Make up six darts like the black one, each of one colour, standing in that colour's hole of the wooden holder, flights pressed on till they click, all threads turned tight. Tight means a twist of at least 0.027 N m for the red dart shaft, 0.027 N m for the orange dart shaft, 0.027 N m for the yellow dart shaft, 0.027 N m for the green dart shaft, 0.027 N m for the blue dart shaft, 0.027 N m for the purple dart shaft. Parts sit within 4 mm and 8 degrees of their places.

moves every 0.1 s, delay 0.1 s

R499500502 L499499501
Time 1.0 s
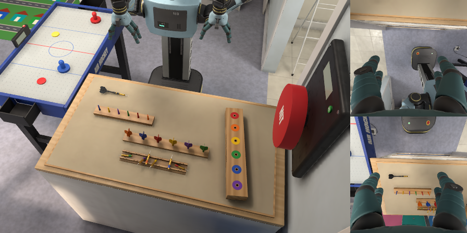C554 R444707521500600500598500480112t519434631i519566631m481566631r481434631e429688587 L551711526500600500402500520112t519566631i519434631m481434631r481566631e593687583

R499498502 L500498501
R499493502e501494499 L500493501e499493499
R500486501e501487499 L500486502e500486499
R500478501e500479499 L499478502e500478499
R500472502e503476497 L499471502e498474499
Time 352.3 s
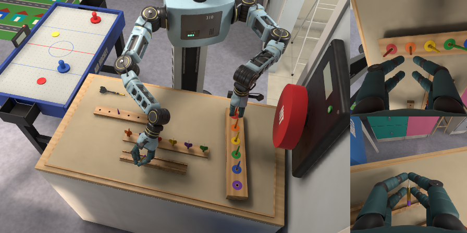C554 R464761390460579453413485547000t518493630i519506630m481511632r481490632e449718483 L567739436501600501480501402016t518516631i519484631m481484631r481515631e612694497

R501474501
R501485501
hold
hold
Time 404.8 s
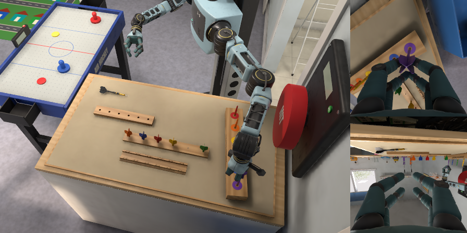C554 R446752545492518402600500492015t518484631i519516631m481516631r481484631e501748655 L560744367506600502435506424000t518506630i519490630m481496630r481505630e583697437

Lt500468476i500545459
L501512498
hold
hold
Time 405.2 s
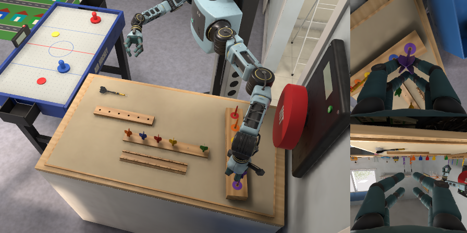C554 R446752545492518402600500492015t518484631i519516631m481516631r481484631e501748655 L560745367507600501435505424000t518505629i519490630m481496630r481505630e583697437

L504507501502524501500
L507503503502549501500
L511502504502568501500e520501509
L512502504502573500500e520503511
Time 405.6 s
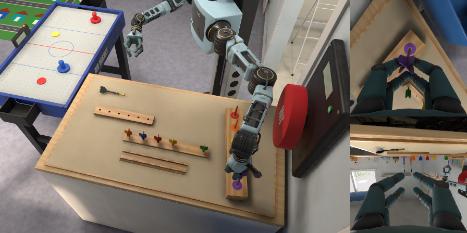C554 R446752545492518402600500492015t518484631i519516631m481516631r481484631e501748655 L561745368508600499414506449000t518505629i519490630m481496630r481505630e586696438

L513502503501575500500
L513502502501575500500
L513502499501575500500
L512502496501575500500
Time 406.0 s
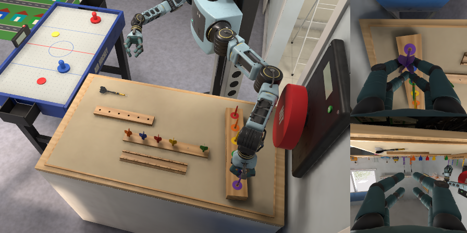C554 R446752544492519402600500492015t518484631i519516631m481516631r481484631e501748655 L565745369505600494406507533000t518505629i519490630m481496630r481505630e592697441

L511503493501575500500
L510502491501575500500
L507502490501575500500
L504502489500575499500
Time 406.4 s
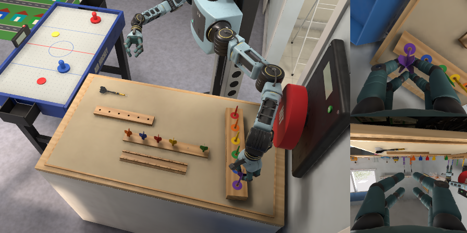C554 R446752544492519402600500492015t518484631i519516631m481516631r481484631e501748655 L568745366499600493466506594000t518505629i519490630m481496630r481505630e594696442

L501502488500575499500
L499502488500575499500
L496502489500575499500
L494502490500575499500
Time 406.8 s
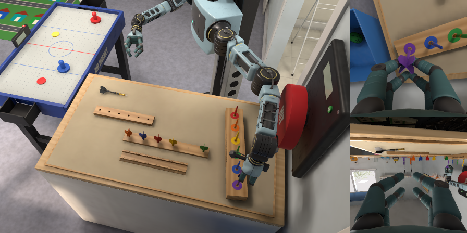C554 R446752544492519402600500492015t518484631i519516631m481516631r481484631e501748655 L568745362494600496550506586000t518505629i519490630m481496630r481505630e589696439

L492502492500575499500
L490502494500575499500
L489502497500575499500
L488502499500575499500
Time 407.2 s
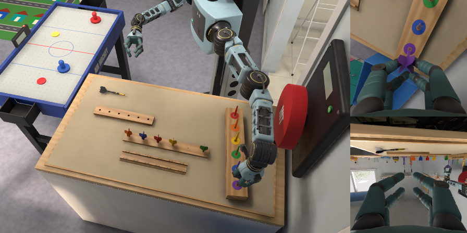C554 R446752544492519402600500492015t518484631i519516631m481516631r481484631e501748655 L565745359493600502598506516000t518505629i519490630m481496630r481505630e578697435

L489502502500575499500
L489502504500575499500
L491502506499575500500
L492502507500575500500
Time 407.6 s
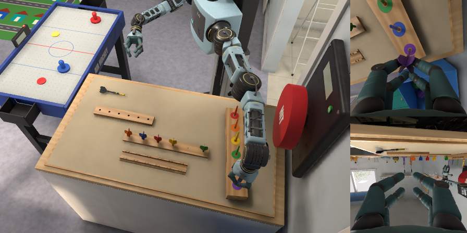C554 R446752544492519402600500492015t518484631i519516631m481516631r481484631e501748655 L561745360498600506575506434000t518505629i519490630m481496630r481505630e570697433

L495502510500575500500
L496501511500571500500e522501505
L498497508500551500500
L500491505
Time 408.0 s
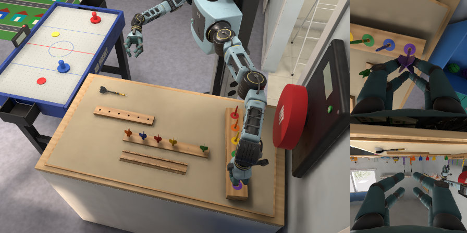C554 R446752544492519402600500492015t518484631i519516631m481516631r481484631e501749655 L559745364504600506500506400000t518505629i519490630m481496630r481505630e575697434

L500483502500510501500
L501479502500501501500
L500483501500494501500
L501491499500484500500
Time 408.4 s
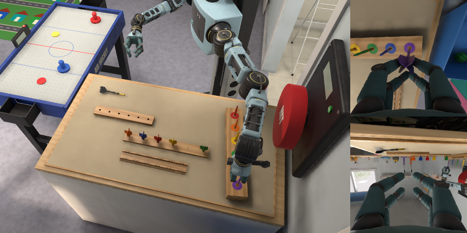C554 R446752544492519402600500492015t518484631i519516631m481516631r481484631e501749655 L559740364504600505486506401000t518505629i519490631m481496630r481505630e577697434

L502496495500466500500
L503499492499448500500
L505499492499436500500
L507499493500432500500e479495496
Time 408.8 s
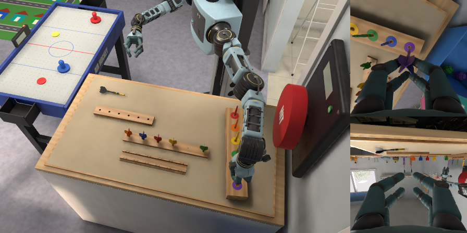C554 R446752544492519402600500492015t518484631i519516631m481516631r481484631e501749655 L560739362501600506529506404000t518505629i519490631m481496630r481505630e572697433

L509499495500431500500e483493497
L510500496500431500500e492494499
L512500498500430500500e509500501
L513499500500430500500
